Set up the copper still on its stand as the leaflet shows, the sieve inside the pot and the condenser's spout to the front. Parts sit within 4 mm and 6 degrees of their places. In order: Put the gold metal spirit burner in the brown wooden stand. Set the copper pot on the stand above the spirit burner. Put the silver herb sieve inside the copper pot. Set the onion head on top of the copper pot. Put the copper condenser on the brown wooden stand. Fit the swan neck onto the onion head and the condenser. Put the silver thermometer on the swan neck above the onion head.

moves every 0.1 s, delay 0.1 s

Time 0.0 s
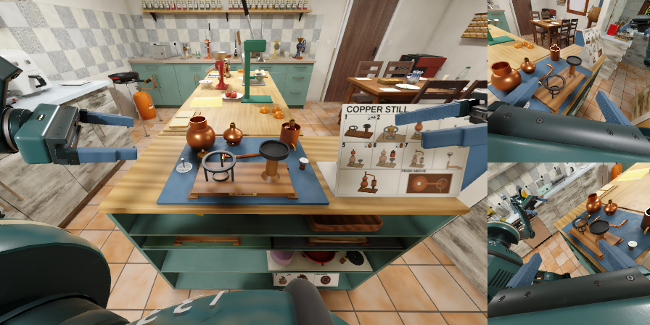C539 R566529307416541535545518588110e625570248 L450542321581534548548509413110e393591266 E517539

hold
Re506494493
Re514485483
R500500499e517478477
Re516477476
R499501500e513477479
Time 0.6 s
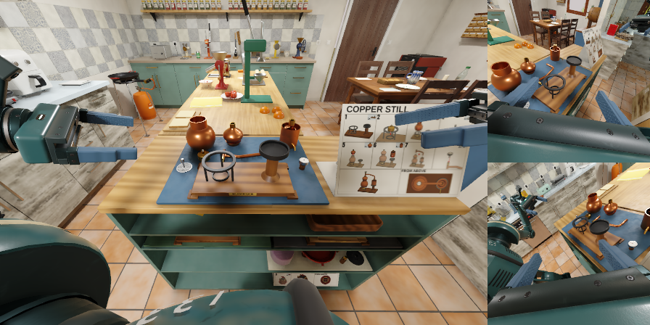C539 R566529307416541535545518588110e629564242 L450541321581534548548509413110e393592266 E517539

Re511476481
R500500500500499500500e510476481
Re508477483
Re506479485
Re504479488
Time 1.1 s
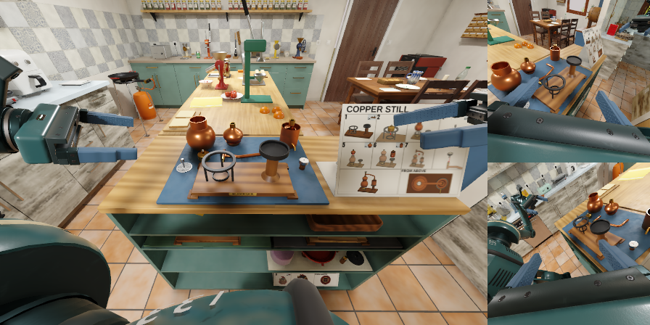C539 R566529307416541534544517588110e635551231 L450541321581534548548509413110e393591266 E517539

R500500500499500500500e503481490
Re503484490
hold
hold
hold
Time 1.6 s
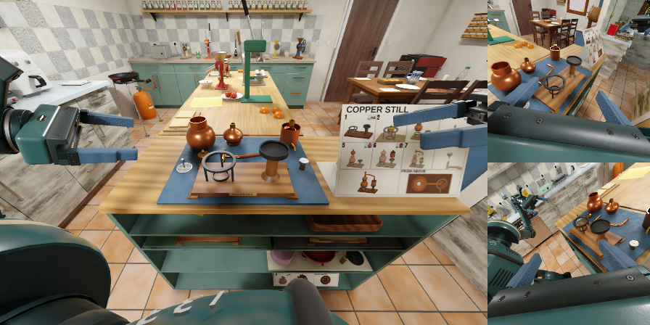C539 R566529307416541534544518588110e637543226 L450542321581534548548509413110e394592265 E517539

E493498
E470493
E438486
E408479
E394476
E400477
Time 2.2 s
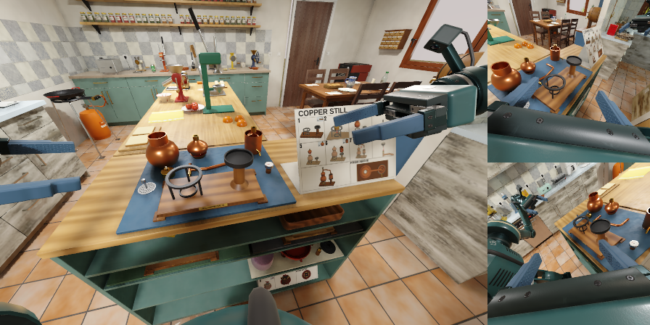C535 R542531321409541510519518596110e632544262 L427543302565534568569509429110e387593234 E502535

E427483
hold
hold
hold
hold
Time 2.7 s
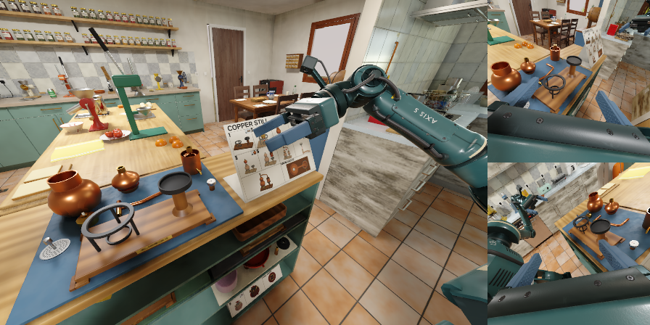C531 R512533328411541482488518598110e615546299 L407545274541534585588509454110e391595197 E484531

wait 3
B501501504
B505504515
B510509530
R498501501500500500500 B515514545
B519517557
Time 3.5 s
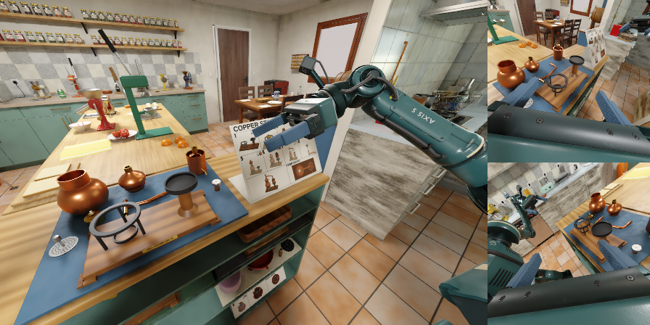C531 R511532328411541482488518598110e614546300 L407545274541534585588509454110e390595197 E483531

B521519565
B522521568
B522521569
B520519565
B518517557
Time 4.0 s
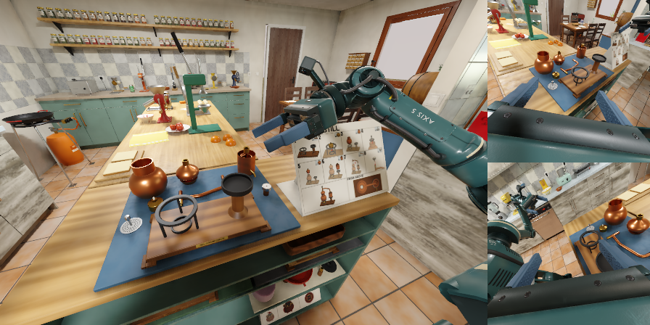C531 R511533328411541481488518598110e615546300 L407545274541534585588509454110e391595197 E483531

B515514546
B510509532
B505504516
hold
hold
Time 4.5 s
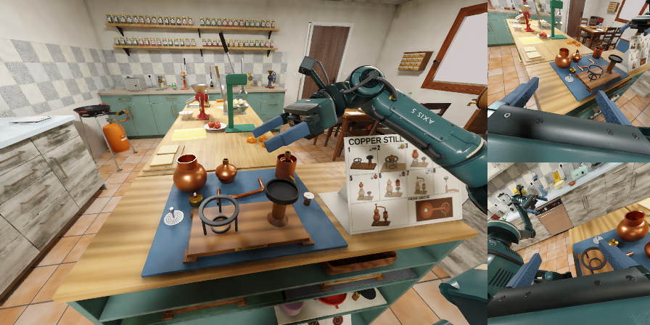C531 R511533328411541481488518598110e615546300 L407545274541534585588509454110e391595197 E483531

hold
hold
hold
hold
L500504508500500500460
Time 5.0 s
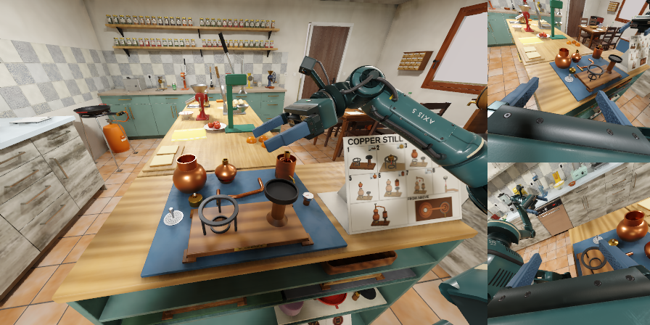C531 R511533328411541482488518598110e615546300 L407545274541534585588509454110e391595197 E483531

L500508517499500500460
L502515530497500500460
L504520541495500500460
L509524545494500500460
L514524546493499501464
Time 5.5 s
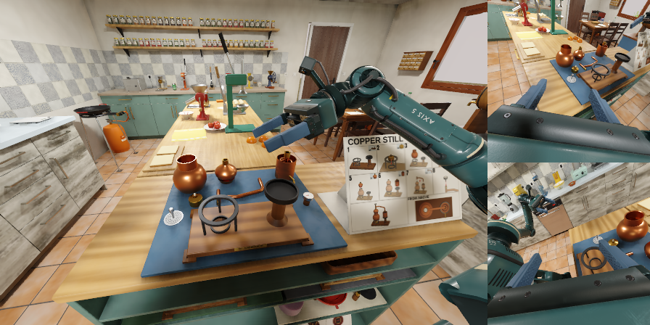C531 R511533328411541482488518598110e615546300 L408552289541539582588507453077e388592198 E483531

L518524544492499501500
L521524542491498501500e478470521
L523524539490497501500e487485537
L525523538490497502500e497499550
L528522538490496502500e503502556
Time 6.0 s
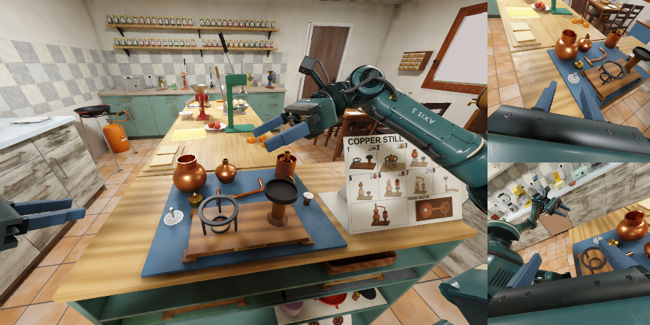C531 R511533328411541482488518598110e615546300 L419566312538553576589500455046e378580209 E483531

L530522538489495502500e508503559
L532522538488494503500e517505563
L533521537488494504500e524505563
L534521537488494505500
L534520537488493505500
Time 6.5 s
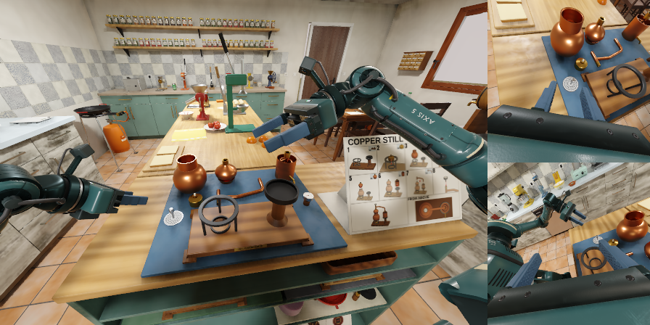C531 R511533328411541482488518598110e615546300 L436578332527570565593497464046e385582241 E483531

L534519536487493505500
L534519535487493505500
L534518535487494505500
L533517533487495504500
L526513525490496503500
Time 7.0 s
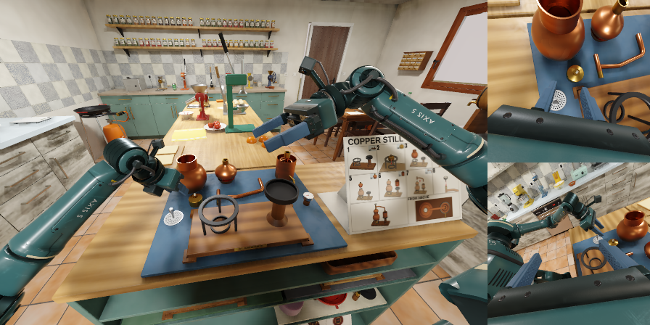C531 R511533328411541482488518598110e615546300 L453588352513586549597499476046e404578270 E483531

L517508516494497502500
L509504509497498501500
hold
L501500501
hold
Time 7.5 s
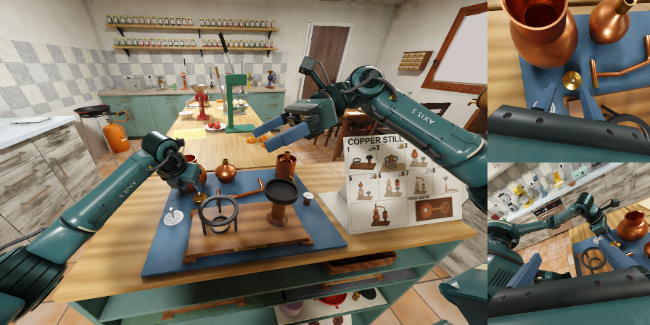C531 R511533328411541482488518598110e615546300 L460592359508591542598500480046e416573279 E483531

hold
hold
L505505503
L510511506
L512518508
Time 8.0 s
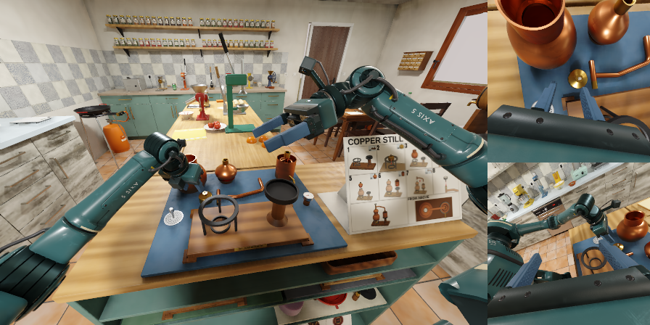C531 R511533328411541482488518598110e615546300 L461593360509590542598500480046e416574280 E483531

L510522509
L506521507e510509500
L502515505
L501509502
hold
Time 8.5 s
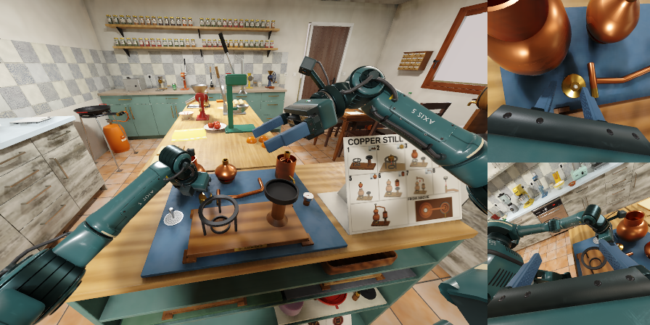C531 R511533328411541482488518598110e615546300 L465603364509590542598500480046e421577280 E483531

L500501500
L500501501
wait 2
L500495499
L499488497
L499480495
L499476494
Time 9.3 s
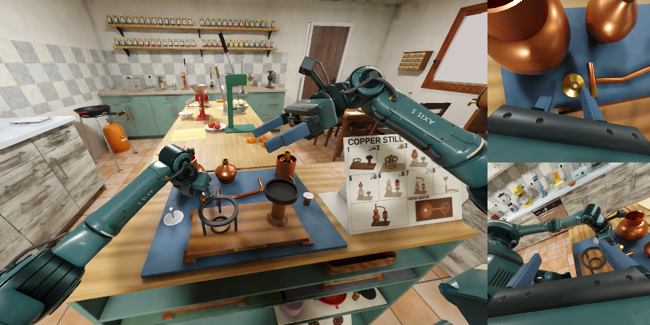C531 R511533328411541482488518598110e615546299 L465601363509590542598500480046e421577280 E483531

L499479495
L499486497
L499493498
hold
L500499500
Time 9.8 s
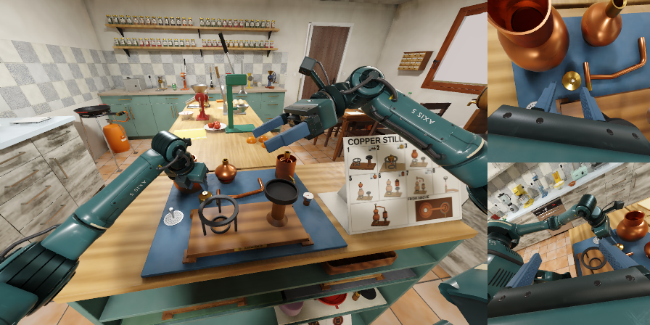C531 R511533328411541482488518598110e615546300 L464592361509590542598500480046e420573281 E483531

hold
hold
hold
L503506502
L506512505
L507519507
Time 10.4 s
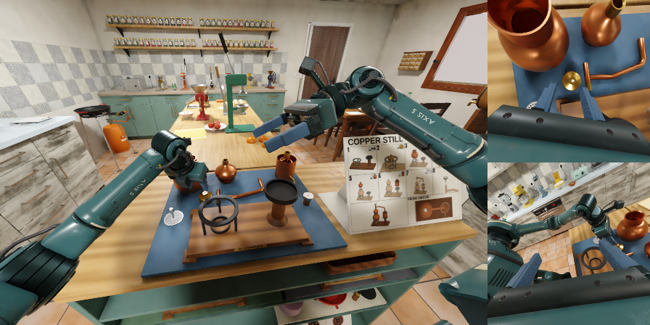C531 R511533328411541482488518598110e615546300 L465592361509590542598500480046e420573282 E483531

L507523508
L505521507
L502515504
L501508502
L500503501
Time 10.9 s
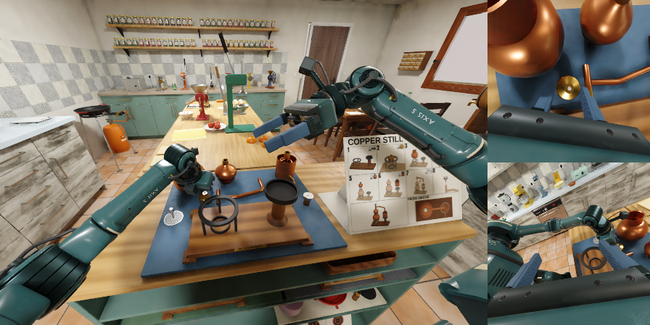C531 R511533328411541482488518598110e615546300 L467602364509590542598500480046e423576281 E483531

hold
hold
L500500500500500500460
L500500500500500500460
L500500500500500500460
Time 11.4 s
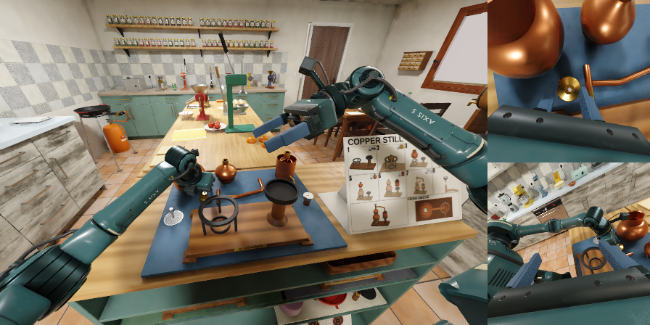C531 R511533328411541482488518598110e615546300 L468603365509590542598500480036e423576281 E483531

L500502500
hold
hold
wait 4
L499498500
L500490500
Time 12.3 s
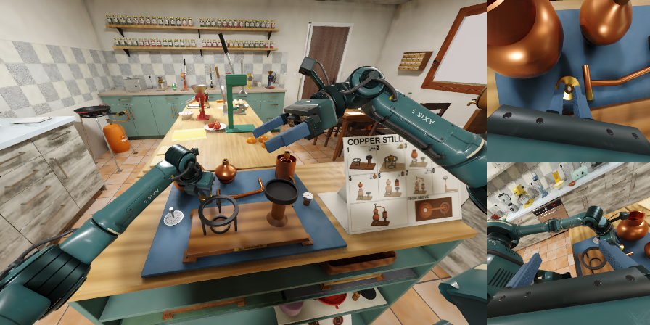C531 R511533328411541482488518598110e615546300 L468602365509590543598500480017e423576282 E483531

L501475499500502499500
L503464496500505499500e501486507
L505458490500506500500
L510456484500507500500
L514460475500507500500
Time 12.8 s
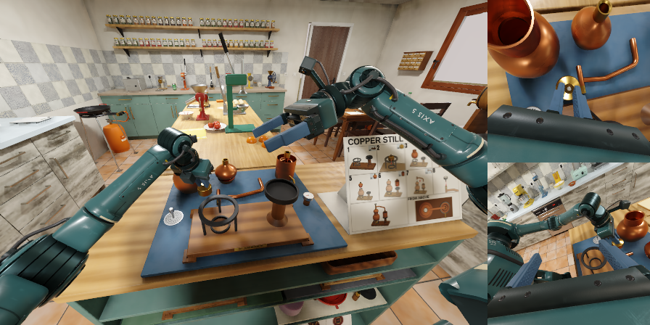C531 R511533328411541482488518598110e615546300 L469588362512590541597499474017e423570284 E483531

L519469467500507500500
L522480462500506500500e492493499
L523489459500504500500e485487498
L523500458e483486497
L521510461499499500500e487491497
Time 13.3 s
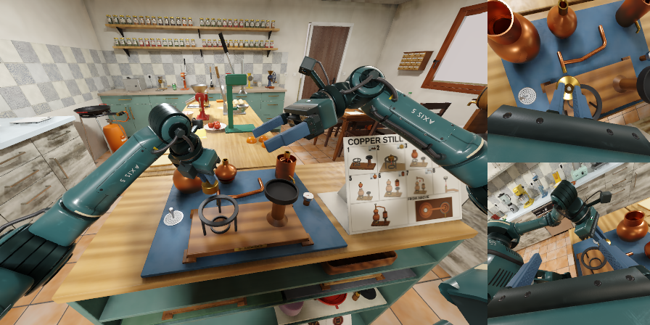C531 R511533328411541482488518598110e615546300 L479574344516590541593500464017e419564284 E483531

L513518475499497500500e491496497
L505524491499496500500e494504496
L501527499
L500528500
L499523500
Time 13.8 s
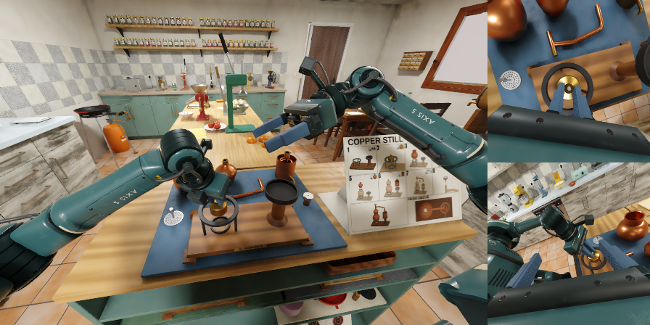C531 R511533328411541482488518598110e615546300 L485584333514591540594500467017e414564282 E483531

L500516500
L500509500
L500504500
hold
hold
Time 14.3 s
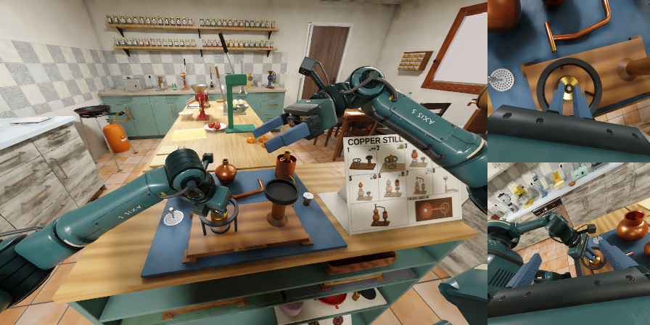C531 R511533328411541482488518598110e615546300 L485592333514591540594500467017e413568280 E483531

L500500500
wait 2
L501504498
L501508497501500501500
L500511498
L500512500
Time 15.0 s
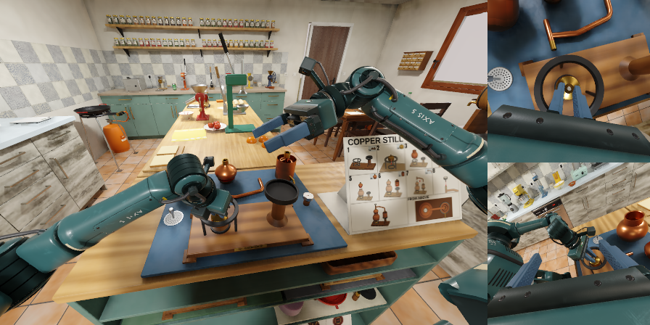C531 R511533328411541482488518598110e615546300 L485594333514590541594501467017e413569280 E483531

L500511500
L500508500
L500505500
L500504500
hold
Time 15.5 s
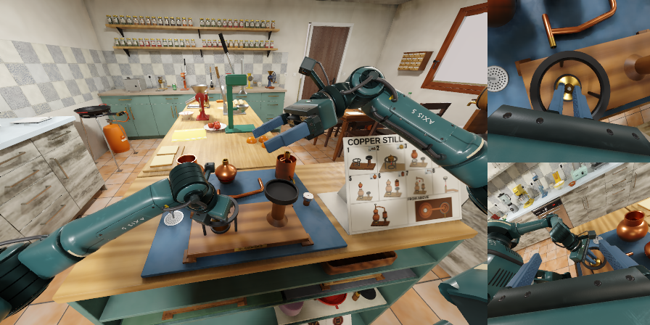C531 R511533328411541482488518598110e615546300 L485598333514590541594501467017e413571279 E483531

hold
L500504500499500500514
L500504500499500500510
hold
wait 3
L499495497
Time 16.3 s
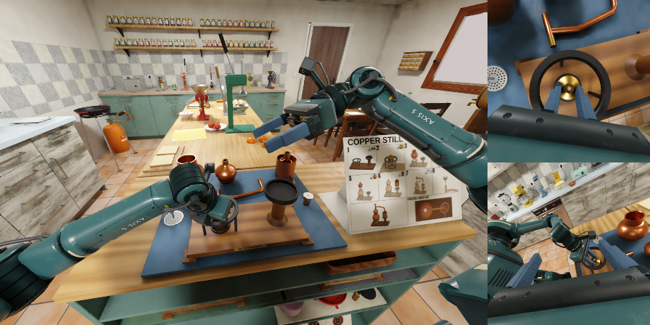C531 R511533328411541482488518598110e615546300 L485599333514590541594500467027e413572279 E483531

L498487493
L497477490
L496471488
L496474489
L497482492
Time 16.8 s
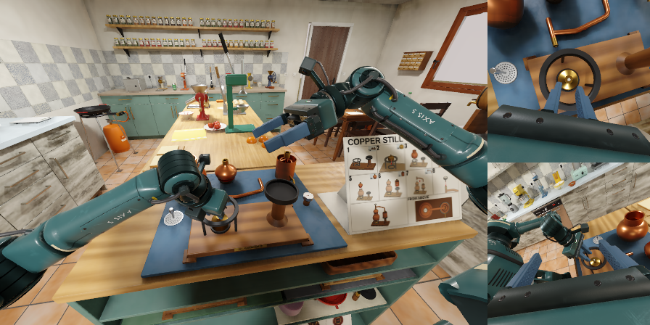C531 R511533328411541482488518598110e615546300 L484588328514590541594500467027e411568280 E483531

L498491496
hold
L500500500
hold
L500500501501500500540
R502501503500503499500 L496498506502500499540
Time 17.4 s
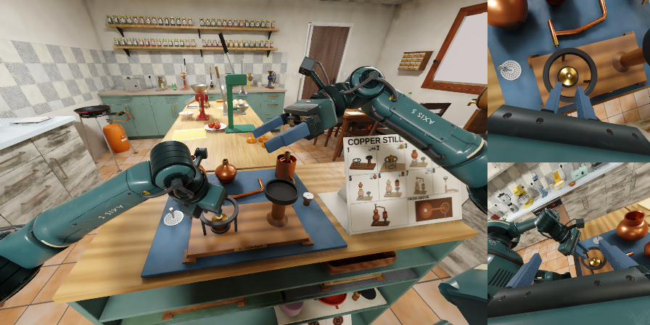C531 R511533328411541482488518598110e615546300 L483585326514590541594500467027e411565280 E483531

R504503506500506499500 L490495514504499499540
R507505511501510498500 L482491526507499498540
R510507515501514496500 L476489536509499497540
R511507517501516495500 L472489542511498497540
R512508519501517495500 L470489543512498496535
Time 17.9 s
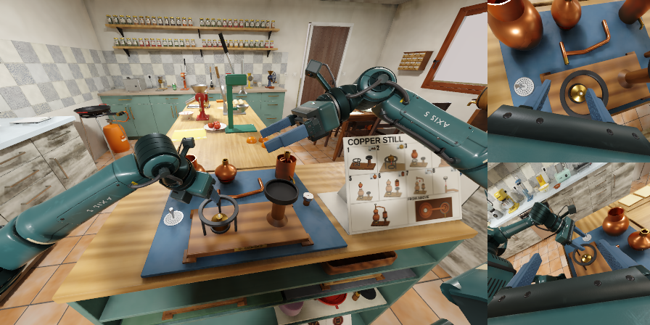C531 R515535333411545498507517598110e618545296 L474581339516584551595501469072e406565277 E483531

R513508519502517495500 L469490543512499496500
R513508519502517496500 L469491543512498497500
R513509519501518495500 L469491543512498497500
R514509519501518495500 L470491544512498496500
R515509518501517496500 L471492543512498496500
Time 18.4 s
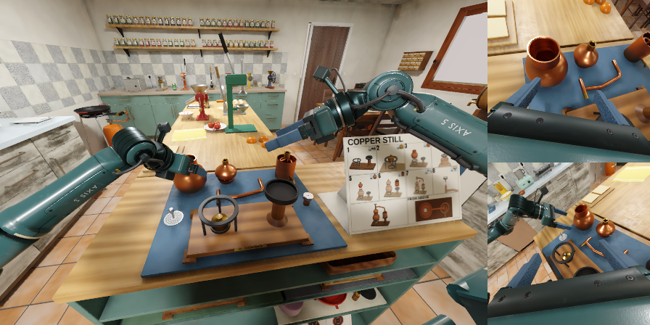C531 R522540344420553528540513591110e622544290 L458575363520570569596501472102e401565273 E483531

R515509518501517496500 L474493540512498497500
R516509518502517496500 L482495530509499498500
R516509518502518496500 L489497519506499498500
R517509517502518496500 L496499510
R518509517502517496500 L499500504
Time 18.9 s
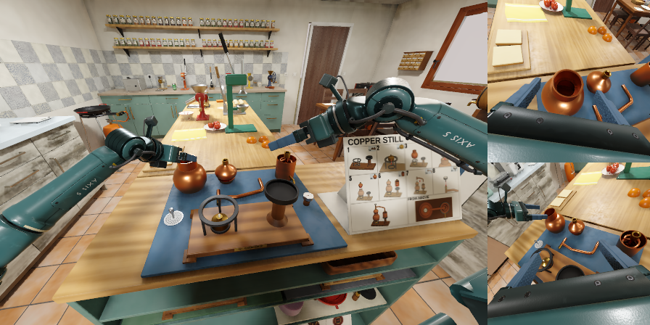C531 R531545354437557554568507573110e624543287 L447572379521557579597501474102e401566273 E483531

R518509516502517497500 L500500501501500500500
R517509514501516497500
R513507510501512498500
R508504506501507498500
R505502503
